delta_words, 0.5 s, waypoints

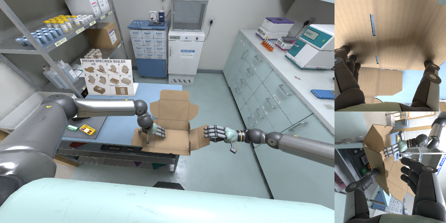R 227 585 286, -95 27 15, -27 -96 5, 51, tips 0 -36 145, 23 33 147, 0 33 147, -23 33 147. L -105 699 363, 4 98 21, -100 2 9, 126, tips 0 89 137, 23 -90 137, 0 -83 141, -23 -80 143. Base. Head 5 52. Camera 1550, 0 78 62, 100 0 0

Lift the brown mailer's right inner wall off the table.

R left 90 up 37 away 9 tipright 2 close 2t500502499i500500500m500500500r500500500 L down 10 near 2 tipaway 0t500496502i500505503m500499499r500497498 B500500500 E499500
